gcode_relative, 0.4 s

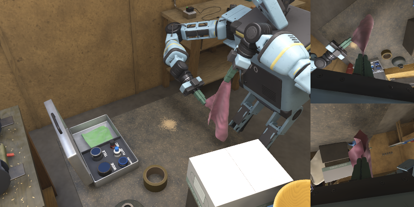R 404 -31 171, -10 91 -39, -99 -11 0, 2. L 394 68 359, 25 -21 -95, 64 77 0, 2. Base. Camera 1054 643 930, -38 -66 -65, -87 50 0

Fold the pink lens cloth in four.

T1 G91 G1 X0.2 Y-21.9 Z9.0 A-4.7 B-0.5 C0.4 S2.9
T2 G91 G1 X-3.5 Y-6.8 Z-2.6 A1.7 B2.3 C12.4 S2.9
